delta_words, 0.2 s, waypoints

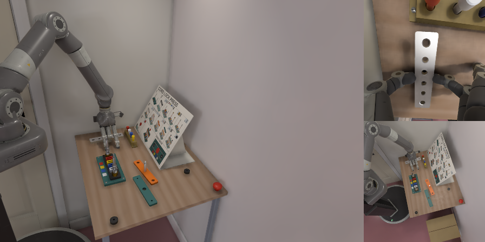R -371 759 1171, 1 100 -2, 50 -2 -87, 35, tips 0 -31 157, 30 116 164, 0 27 159, -30 116 164. Base. Camera 1543, 4 46 89, 100 -9 0

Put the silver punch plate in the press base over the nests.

R left 1 away 1 tipaway 0 close 14t500511495i500492505m500483492r500492505 B501500500
